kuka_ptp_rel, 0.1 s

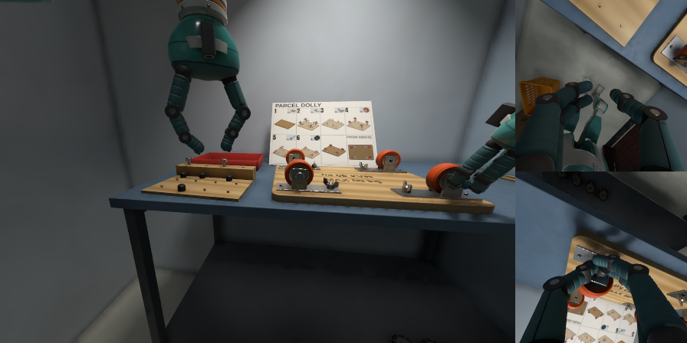R joints 89 96 -71 120 72 -57 -63, 536 -337 56, 47 3 -88, -42 89 -19, 0, tips 0 -11 145, 12 -3 142, -12 15 147. L joints 110 60 -64 114 -80 97 18, 441 113 137, 1 0 -100, 47 -88 0, 24, tips 0 21 146, 12 -20 146, -12 -20 146. Torso joints 402. Base. Camera 191 12 158, 96 12 -25, 13 -99 0

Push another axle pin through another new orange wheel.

R: SET_thumb({thumb_x 0.0, thumb_y -7.6, thumb_z 3.0})
R: SET_index({index_x 0.0, index_y 1.6, index_z 1.1})
R: SET_middle({middle_x 0.0, middle_y 11.9, middle_z 5.9})
